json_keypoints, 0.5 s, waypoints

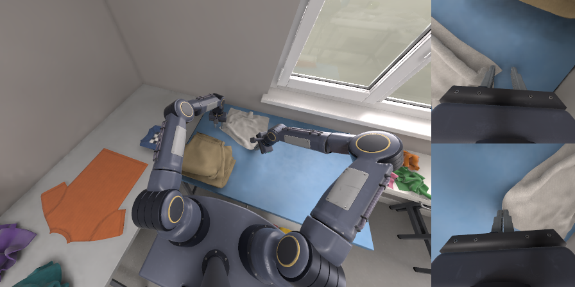R 549 -66 826, 17 22 -96, 84 49 26, 2. L 666 209 797, 2 -5 -100, -11 99 -5, 35. Base. Camera 42 23 1556, 53 18 -83, 32 -95 0
{"right": {"points": [529.3, -93.2, 941.5, 540.0, -71.9, 823.4, 558.6, -61.0, 829.2]}, "left": {"points": [662.9, 214.2, 916.8, 662.9, 236.1, 795.7, 668.8, 181.4, 798.3]}, "base": [0.0, 0.0, 0.000]}

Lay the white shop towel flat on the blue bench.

{"right": {"points": [529.3, -93.1, 941.5, 540.5, -71.4, 823.6, 558.1, -61.2, 829.0]}, "left": {"points": [665.4, 196.0, 915.3, 665.4, 218.0, 794.1, 671.3, 163.3, 796.8]}}
